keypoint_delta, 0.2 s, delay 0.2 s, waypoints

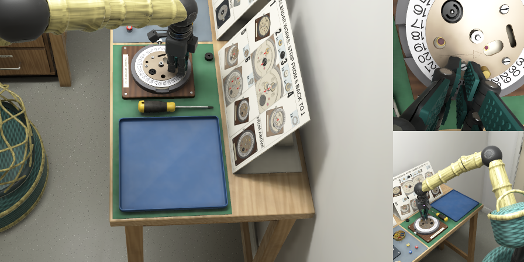R 37 1337 1045, 1 100 -1, 30 1 95, 8. Camera 1396, 6 85 53, 100 -7 0

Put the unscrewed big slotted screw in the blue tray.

R500490500502500508498500493
